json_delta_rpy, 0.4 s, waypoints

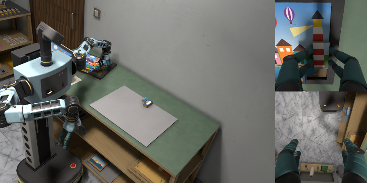R 461 -192 290, 0 0 -100, 0 100 0, 112, tips 19 -66 131, 19 66 131, -19 66 131, -19 -66 131. L -116 752 51, 0 0 -100, 98 18 0, 36, tips 18 26 131, 19 -26 131, -19 -26 131, -19 26 131. Base. Camera 1128 -824 1301, -38 71 -59, 81 57 15

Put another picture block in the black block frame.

{"right": {"position": {"x": -0.3, "y": 1.1, "z": 0.3}, "rotation": {"roll": 0.0, "pitch": -0.1, "yaw": 0.0}}, "left": {"position": {"x": -0.3, "y": 1.1, "z": -0.8}, "rotation": {"roll": 0.1, "pitch": 0.0, "yaw": 0.0}, "grip": 0.36, "thumb": {"thumb_x": 0.0, "thumb_y": 2.4, "thumb_z": 0.0}, "index": {"index_x": 0.0, "index_y": -2.4, "index_z": -0.1}, "middle": {"middle_x": 0.0, "middle_y": -2.4, "middle_z": -0.1}, "ring": {"ring_x": 0.0, "ring_y": 2.3, "ring_z": -0.1}}, "base": {"forward": 0.2, "left": -0.1, "turn_left": 0.0}}
